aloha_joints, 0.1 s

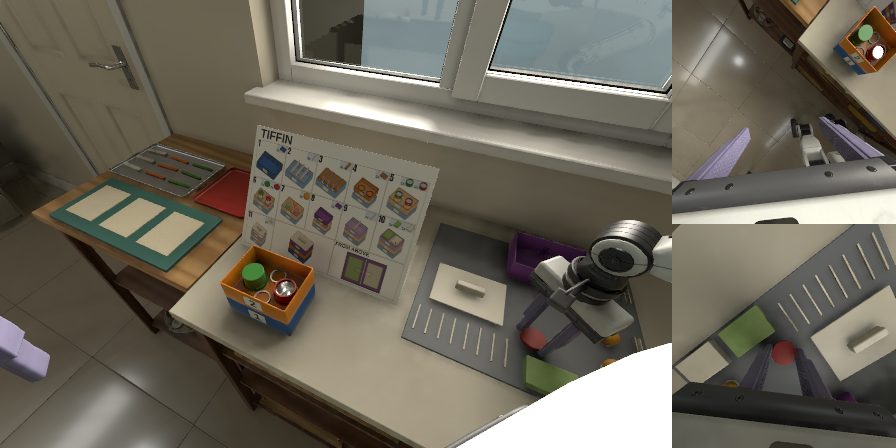R joints 99 110 -128 119 72 -66 -73, 232 -493 25, 0 0 -100, 100 -7 0, 43. L joints -29 130 41 121 -58 77 -129, 362 251 295, 0 0 -100, 0 -100 0, 128. Torso joints 392. Base. Head -24 44. Camera 145 -33 585, 66 -29 -70, -41 -91 0
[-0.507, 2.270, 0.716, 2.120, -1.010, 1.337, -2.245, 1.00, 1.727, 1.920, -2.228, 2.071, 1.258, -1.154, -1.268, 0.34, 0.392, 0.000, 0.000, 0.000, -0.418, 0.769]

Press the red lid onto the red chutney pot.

[-0.508, 2.270, 0.715, 2.119, -1.011, 1.337, -2.246, 1.00, 1.728, 1.916, -2.183, 2.111, 1.272, -1.205, -1.236, 0.26, 0.392, 0.000, 0.000, 0.000, -0.416, 0.768]
